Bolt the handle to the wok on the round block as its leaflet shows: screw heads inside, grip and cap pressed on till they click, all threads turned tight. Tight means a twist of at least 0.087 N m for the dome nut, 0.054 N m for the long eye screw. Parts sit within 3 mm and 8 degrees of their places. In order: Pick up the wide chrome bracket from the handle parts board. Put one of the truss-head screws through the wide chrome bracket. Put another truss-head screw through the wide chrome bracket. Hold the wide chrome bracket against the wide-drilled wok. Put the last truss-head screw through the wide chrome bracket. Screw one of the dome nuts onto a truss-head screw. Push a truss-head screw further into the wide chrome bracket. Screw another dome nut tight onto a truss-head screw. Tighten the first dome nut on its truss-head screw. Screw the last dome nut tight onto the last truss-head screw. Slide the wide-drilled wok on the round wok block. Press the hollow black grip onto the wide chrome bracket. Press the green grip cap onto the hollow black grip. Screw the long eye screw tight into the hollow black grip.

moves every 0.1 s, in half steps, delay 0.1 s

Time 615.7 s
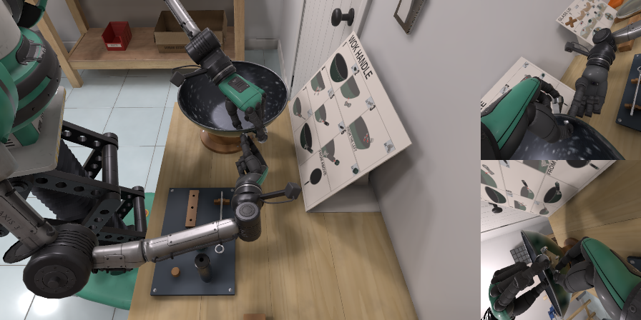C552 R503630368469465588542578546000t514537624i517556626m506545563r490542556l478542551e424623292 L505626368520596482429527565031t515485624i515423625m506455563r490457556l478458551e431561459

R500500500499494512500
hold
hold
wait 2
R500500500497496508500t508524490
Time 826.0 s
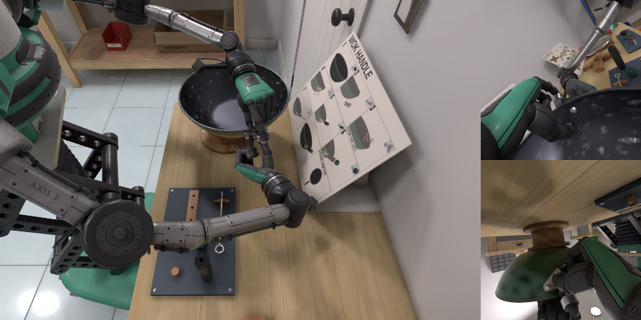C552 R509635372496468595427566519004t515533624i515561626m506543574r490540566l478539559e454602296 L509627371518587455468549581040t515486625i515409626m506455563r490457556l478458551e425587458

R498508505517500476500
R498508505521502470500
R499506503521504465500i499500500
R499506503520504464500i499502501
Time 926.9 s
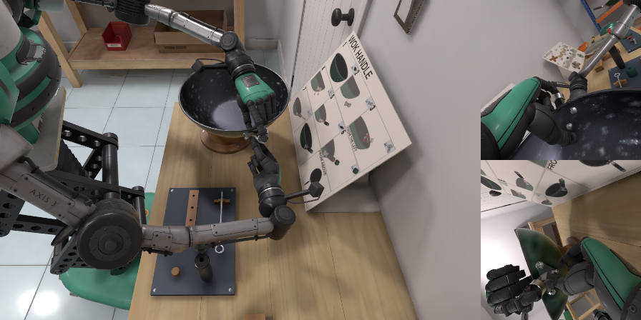C552 R509637372453454575532571563006t515532624i516562626m506544575r490540566l479539559e446612300 L509628371518587454468549581055t515501624i515406625m506457574r490460566l478461559e425589457

hold
hold
hold
L499498503
L499496503
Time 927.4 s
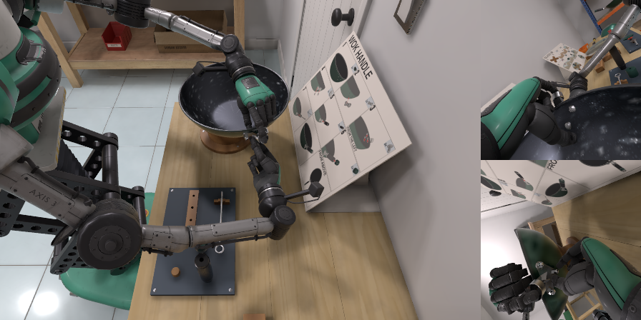C552 R509637372453454575532571563006t515532624i516562626m506544575r490540566l479539559e446612300 L509628371518587454468550581055t515501624i515405625m506457574r490460566l478461559e425589457

hold
Li500502501
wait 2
Lt500496500i500501500
Lt500494500i500499500
Lt500494500
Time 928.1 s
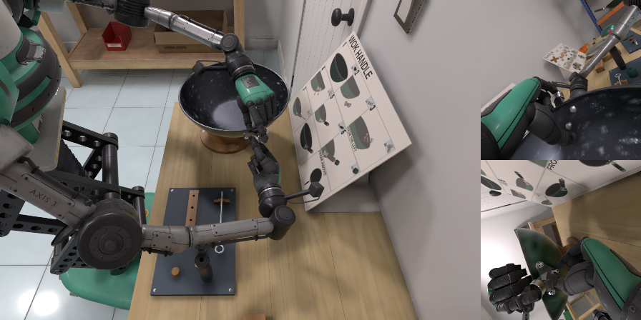C552 R509637372453454575532571563006t515532624i516562626m506544575r490540566l479539559e446612300 L509628371518587454468550581052t515497624i515404625m506457574r490460566l478461559e425589458

Lt500494500
Lt500494500
Lt500495500
Lt500499500
Lt500495500i500507501m500500499r500500499
Lt501489500i501513502m500500497r500500497l501499498
Lt501482499i501519502
Lt501482499m500500497r500500497l501499497
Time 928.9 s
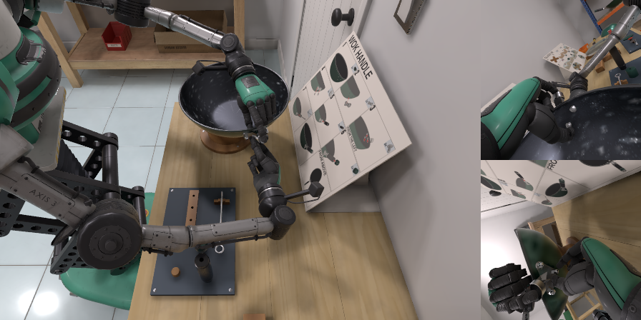C552 R509637372453454575532571563006t515532624i516562626m506544575r490540566l479539559e446612300 L509628371518587454468550581045t515491624i515406626m506457572r490460564l479461558e425589458

Lt501481499i500516501m500500497r500500497l501500497
Lt501482498m500500497
Lt501485499i500513501m500500497r500500497l500500498
Lt501488499i500512501m500500497r500499497l500500498
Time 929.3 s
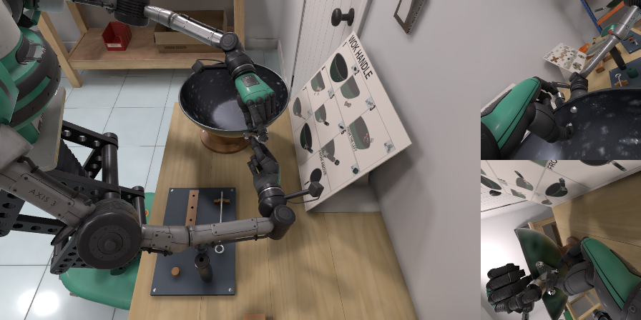C552 R509637372453454575532571563006t515532624i516562626m506544575r490540566l479539559e446612300 L509627371518587454468549581041t515488624i515408626m506457568r490460560l479461555e425588458

Lt501487499i501513501m500500497l500500498
Lt501486499i501514501m500500497r500499498l500499498
Lt501485498i501515500m500499498r500499498
Lm500499498l500499499
Lr499499499l500499499
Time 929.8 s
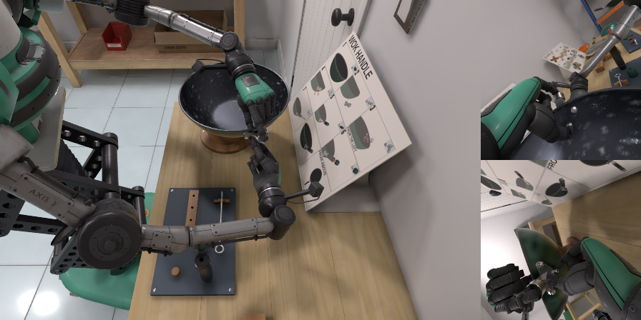C552 R509637372453454575532571563006t515532624i516562626m506544575r490540566l479539559e446612300 L509627371518587455468549581041t515488624i516409626m506456564r490458557l478459552e425588458

Li500514501m500499499r499499499l500499499
Lt501485499
Lr500499499
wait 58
L500500500500500500500
hold
hold
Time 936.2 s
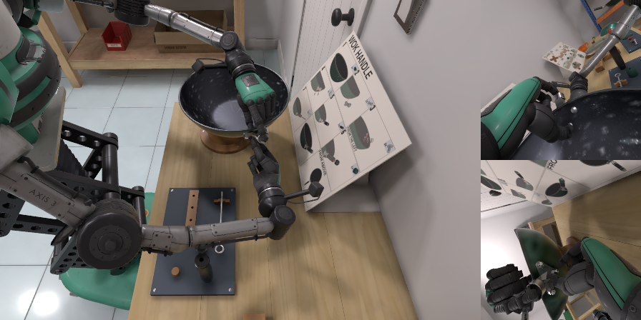C552 R509637372453454575532571563006t515532624i516562626m506544575r490540566l479539559e446612300 L509627371518588456468548582039t515486624i515410626m506455563r490457556l478458551e425587458

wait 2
Lt500492499i500511500m500501501r500500501l500500501
Lt500503500i500504500m500501505r500501504
Lt500512500i500498499m500503509r500501506l501503506
Lt500513500i500497499m500501508r500502508l501502507
Lt500513500m500500506
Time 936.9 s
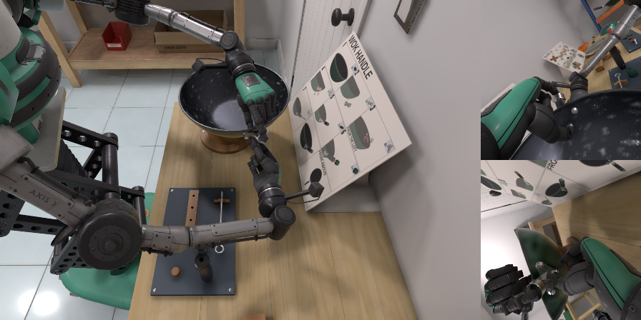C552 R509637372453454575532571563006t515532624i516562626m506544575r490540566l479539559e446612300 L509627371518588455468548582048t515495624i515408625m506458571r490459562l479461556e425587458

Lt500506500i500499500m500499503r500502503l500500503
Lt500501500r500500502
Lr500500501
hold
Lt500499500
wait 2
L499504498i499501501
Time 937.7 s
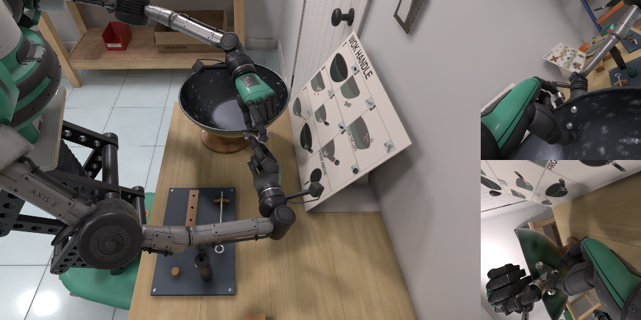C552 R509637372453454575532571563006t515532624i516562626m506544575r490540566l479539559e446612300 L509627371518587455468549581053t515499624i515406625m506457574r490460566l478461559e425588458

L499506498497500499500
L499506498i499502501
Li500503500
Li501504500
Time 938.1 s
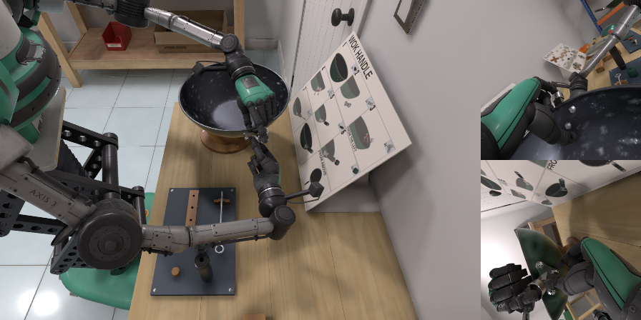C552 R509637372453454575532571563006t515532624i516562626m506544575r490540566l479539559e446612300 L509628370519587454468550581053t515499624i514406625m506457574r490460566l478461559e425589457

Li501504500
Li501504500
hold
Lt500497500i500502500
Lt500495500i500501500
hold
Lt500495500i500501501
Lt500495500
Lt500495500
Lt500495500i500501500
hold
Lt500495500
hold
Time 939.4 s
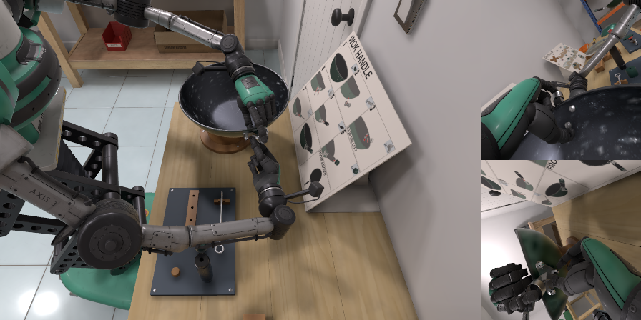C552 R509637372453454575532571563006t515532624i516562626m506544575r490540566l479539559e446612300 L509628371518587454468550581047t515493624i515406625m506457573r490460565l478461559e425589458

hold
Lt500499500i500503501
Lt501495500i501508501m500500499r500500499
Lt501490500i501512501m500500497r500500497l501500497
Lt501489500i501512501
Lt501487500m500500497r500500497
Li500509501m500500497r500500497l501499498
Lt501489500i500509501m500500497l501499498
Lm500500497r500500497l500500498
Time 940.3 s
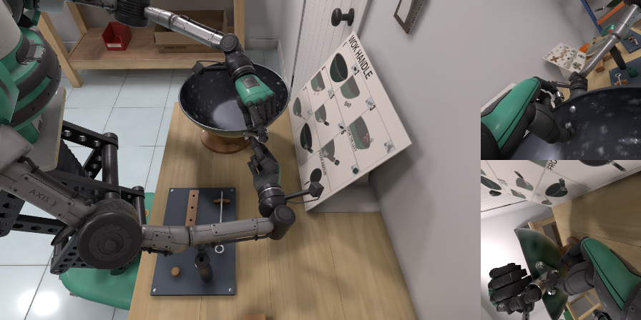C552 R509637372453454575532571563006t515532624i516562626m506544575r490540566l479539559e446612300 L509628371518587454468549581045t515492624i515408625m506456570r490460562l479461556e425589458

Lm500500497r500500497l500500498
Lm500500497l500500498
Lm500500497r500499498l500499498
Lm500500497r500499498l500499498
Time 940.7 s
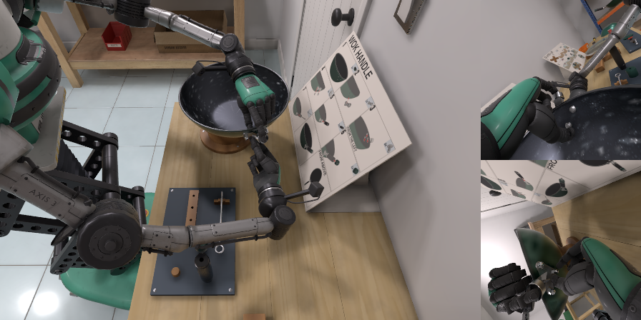C552 R509637372453454575532571563006t515532624i516562626m506544575r490540566l479539559e446612300 L509628371518587454468549581045t515492625i515408625m506456565r490460558l479460553e425589458

Lm500499498
Lr500499499l500499499
Lm500499499l500499499
Lr499499499
Lr499499499
Lr499499499
Lr500499500
Lr500499500
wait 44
Lt502483499i500515501
Lt502480498i501518501
Lt502479498
hold
Li500517500
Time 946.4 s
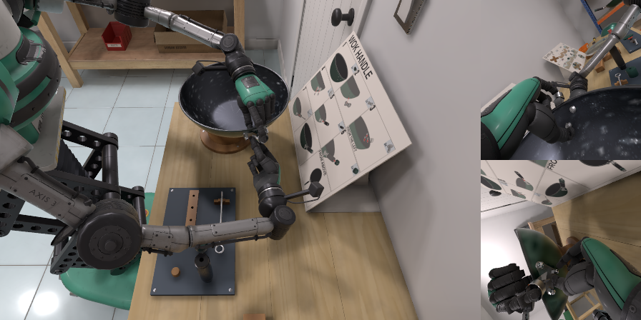C552 R509637372453454575532571563006t515532624i516562626m506544575r490540566l479539559e446612300 L509628371518587454468549581044t515491625i515410625m506455563r490457556l478458551e425589458

hold
hold
Lt502480498
Lt501480498i501516501
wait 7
R499498503501500502500t500501500i500499499
R498496505500500504500
R498496505500500504500
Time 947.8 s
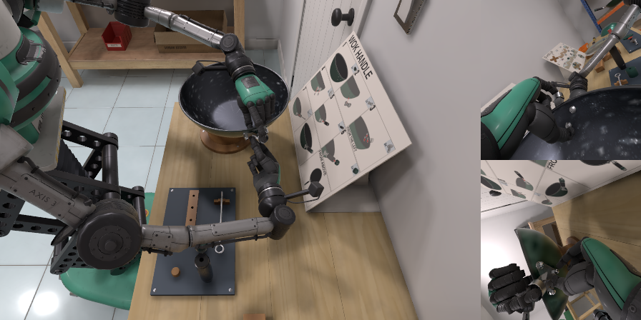C552 R509636373453454575531571563005t515532624i516560625m506544575r490540566l479539559e446613300 L509628371518587454468549581044t515491625i515409625m506455563r490457556l478458551e425588458

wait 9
Rt500501501
hold
hold
hold
hold
hold
Rt500500499
hold
hold
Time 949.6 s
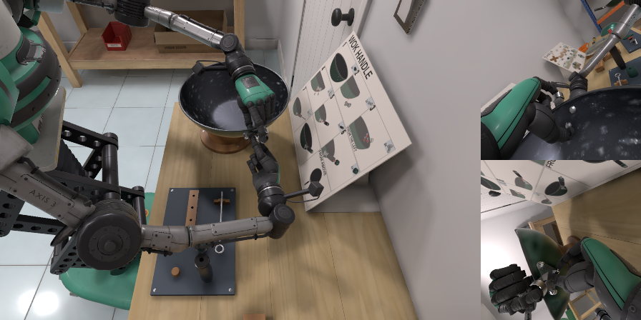C552 R509636373454453575530572563004t515533625i516560625m506544575r490540566l479539559e446613300 L509628371518587455468549581044t515491625i515409625m506455563r490457556l478458551e425588458

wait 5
Lt500481498
hold
hold
hold
hold
Rt500502500i499501501
Rt500505500i500498501
R499498503i500497500
Rt500505500i500494500
Rt501500500i500494500 Lt501480498
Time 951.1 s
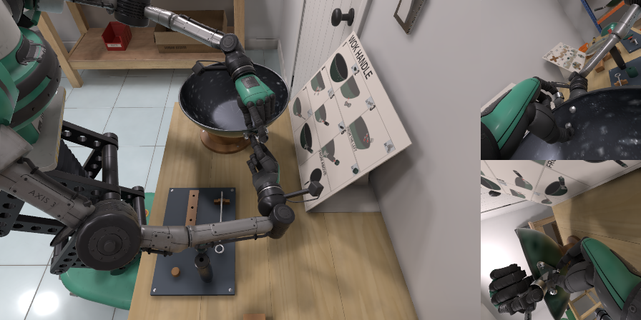C552 R509636372454453575530572563001t515535625i516558626m506544575r490540566l479539559e446613300 L509628371518587455468549581044t515492624i515410625m506455563r490457556l478458551e425588458

Rt501505499i501496499
Rt502517494i503486494m500500497r500501498l500500498
Rt503528488i504477488r500500497
Rt504531486i505473486m500500497l501500497
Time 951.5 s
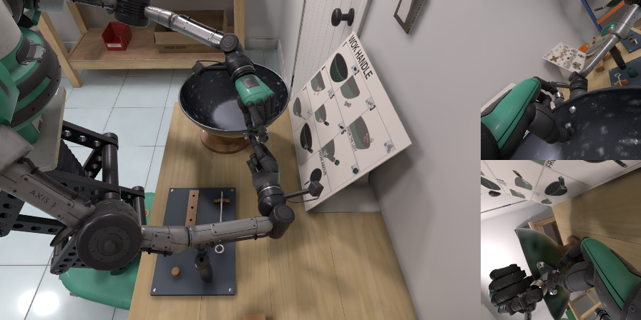C552 R509636373454453575530572563000t515536625i517556626m506544573r490540565l479539558e446613300 L509628371518587455468549581044t515492624i515410625m506455563r490457556l478458551e425588458

Ri504472486m500500497r500500497
Rm500500497r500500497l501501497
Rm500500497r500500497
Ri505473486m500500497r500500497l500500498
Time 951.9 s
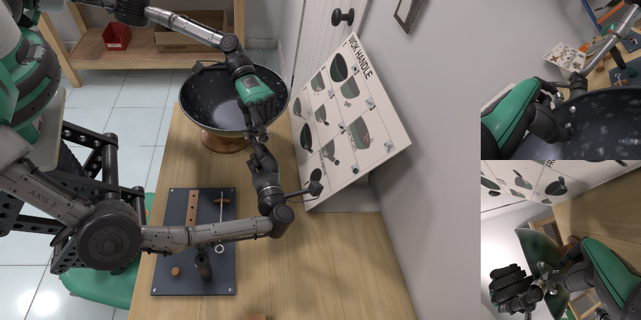C552 R509636373454453575530572563000t515537624i517556625m506544569r490540562l479540555e446613300 L509628371518587455468549581044t515492624i515410625m506455563r490457556l478458551e425588458

Rm500500497r500500497l500500498
hold
Rm500500497r500501498l500501498
hold
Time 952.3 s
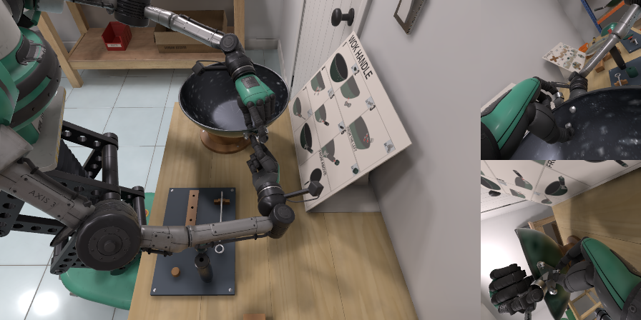C552 R509636373454453575530572563000t514537624i516556625m506544566r491540559l479540553e446613300 L509628371518587455468549581044t515492624i515410625m506455563r490457556l478458551e425588458

hold
Rm500501498r499501499l500501499
hold
Lt500480498
Rr500501499
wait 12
R499500503496494511500
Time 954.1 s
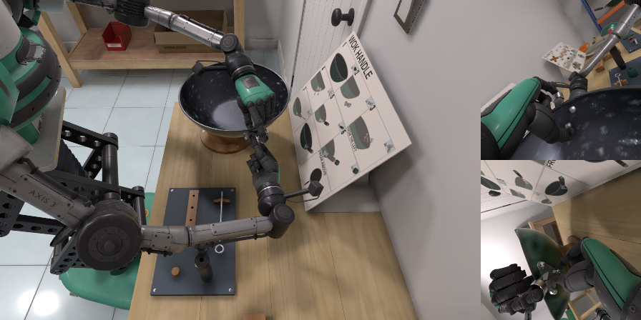C552 R509636373454453575530572563000t514537624i516556625m506545563r490542556l478541551e446613300 L509628371518587455468549581044t515492624i515410625m506455563r490457556l478458551e425588458

R498500501494490520500
R500500500495492518500
R500500500497496508500t505522491i504480491m500500499r500501499
Rt504514495i502488495l500501499
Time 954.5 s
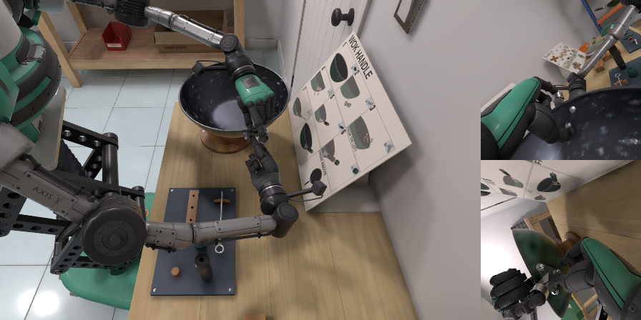C552 R509636373455451574519576562000t513537624i516556625m506545563r490542556l478541551e448611302 L509628371518587454468549581044t515491624i515410625m506455563r490457556l478458551e425588458

Lt501479498
Lt500480498
hold
hold
Lt501480498
hold
hold
hold
hold
hold
hold
Li501516500
hold
hold
hold
hold
hold
Rt505514495l500499501
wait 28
Rt502507498i501493498
Rt501500500i500499500
Rt500499500i500501500
Rt500498500i500502500
Rt500498500
Ri499502500
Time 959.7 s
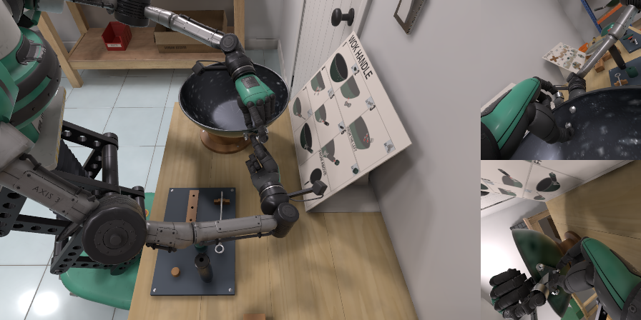C552 R509636373455451574519576562002t514535624i516559626m506545562r490543556l478542551e448611302 L509628371518587455468549581044t515491624i515410625m506455563r490457556l478458551e425588458

hold
Rt501498500
Rt500497500
R500500500501502497500
R500500500504506489500t500497500
R500500500506510484500
hold
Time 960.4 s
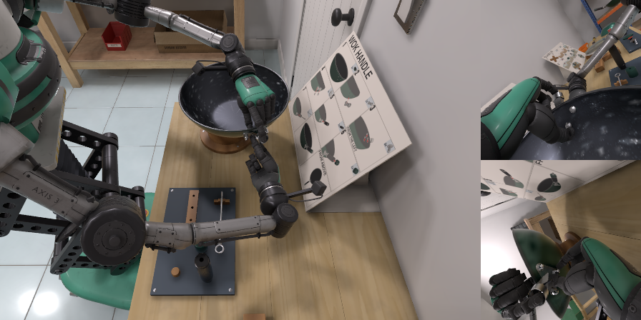C552 R509636373455451575522575562005t514533624i515560626m506545562r490543556l478542551e447612301 L509628371518587455468549581044t515491624i515410625m506455563r490457556l478458551e425588458

R500500500m500499505r500498504l501498502
Rt500501501m500498507r500499503l501497503
Rm500499508r500498507l500499504
Rt501500500i500499500m500499506r500499508l501499507
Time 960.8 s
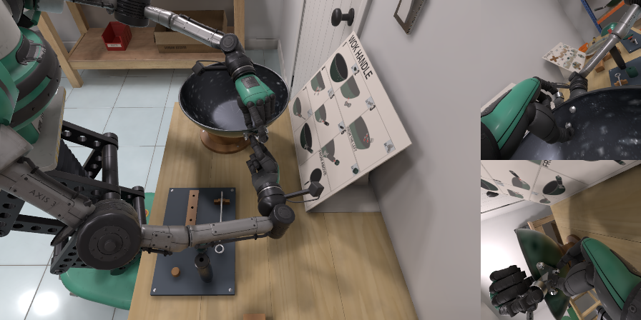C552 R509636373455452575528573563006t514532624i515561626m506544566r490541558l478540553e446613300 L509628371518587455468549581044t515491624i515410625m506455563r490457556l478458551e425588458

Rt501505500i501494500m500500506
Rt501506500l501500504
Ri501494500
Rt501507499i500499499
